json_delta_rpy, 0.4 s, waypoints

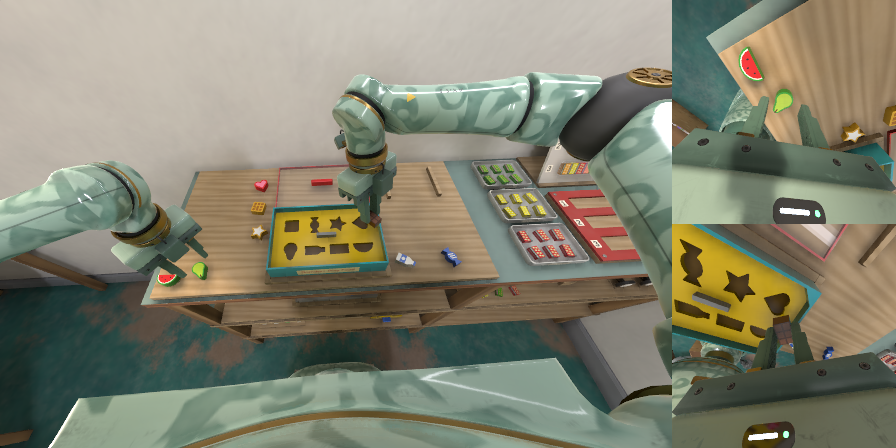R 441 -98 104, -16 -14 -98, 64 -76 1, 21. L 373 280 61, 0 0 -100, 79 -62 0, 42. Base. Camera 159 -5 487, 56 -4 -83, -7 -100 0

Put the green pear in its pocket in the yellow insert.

{"right": {"position": {"x": -41.0, "y": 58.0, "z": 0.0}, "rotation": {"roll": 0.1, "pitch": 0.2, "yaw": 37.3}, "grip": 0.15}, "left": {"position": {"x": -0.9, "y": -0.5, "z": -0.9}, "rotation": {"roll": -0.1, "pitch": 0.3, "yaw": 0.7}}, "base": {"forward": 0.0, "left": -0.1, "turn_left": 0.0}}
